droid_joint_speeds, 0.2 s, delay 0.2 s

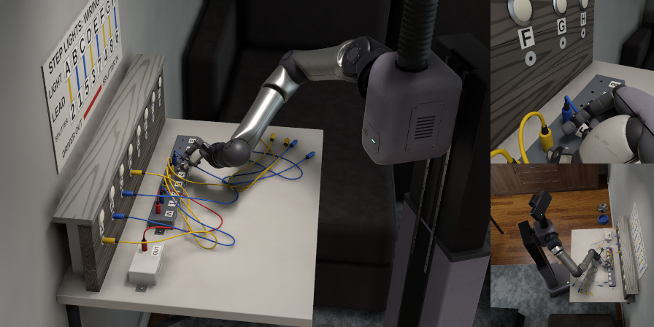R joints 32 63 112 106 -1 89 -1, 482 -357 62, 75 -18 -63, -23 -97 1, 10, tips 12 23 104, 12 55 106, 5 37 59, -8 34 55. Torso joints 831. Base. Camera 782 1289 1213, -23 -79 -57, -96 27 2

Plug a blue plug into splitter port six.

[-0.03, 1.21, -0.16, 0.58, -0.36, -1.51, -0.06, 0.81, 0.000, 0.000, 0.000, 0.000, 0.000, 0.000, 0.001, 0.000, 0.008, 0.000, 0.000, 0.000, 0.000, 0.000, 0.000, 0.00]
